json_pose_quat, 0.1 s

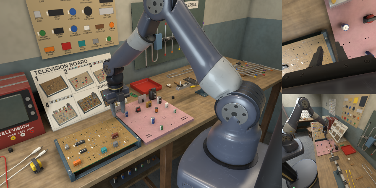R 549 23 64, 0 0 -100, -29 -96 0, 36. Base. Camera -31 540 564, 57 -67 -47, -78 -63 -4
{"arm": {"position": [0.549, 0.023, 0.064], "rotation": [0.002, -0.990, 0.144, 0.001], "gripper": 0.036}, "base": [0.000, 0.000, 0.000]}

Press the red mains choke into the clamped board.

{"arm": {"position": [0.546, -0.029, 0.066], "rotation": [0.000, -0.990, 0.144, 0.000]}}
